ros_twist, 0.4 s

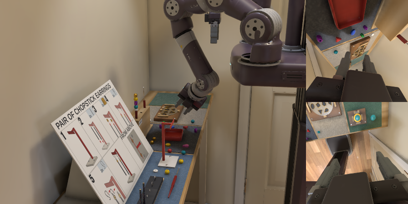R 238 -338 1127, 0 -1 -100, 0 -100 1, 94. L 334 -2 904, 49 -56 -67, 80 -3 60, 34. Base. Camera 117 1372 1389, 23 -92 -31, -97 -23 -2

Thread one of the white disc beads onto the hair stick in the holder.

right_twist: {linear: {x: 0.000, y: 0.000, z: 0.000}, angular: {x: 0.00, y: 0.00, z: 0.00}}
right_gripper: {position: 0.094}
left_twist: {linear: {x: 0.062, y: -0.033, z: 0.014}, angular: {x: 0.66, y: -0.17, z: -0.19}}
left_gripper: {position: 0.034}
cmd_vel: {linear: {x: 0.000, y: 0.000}, angular: {z: 0.000}}
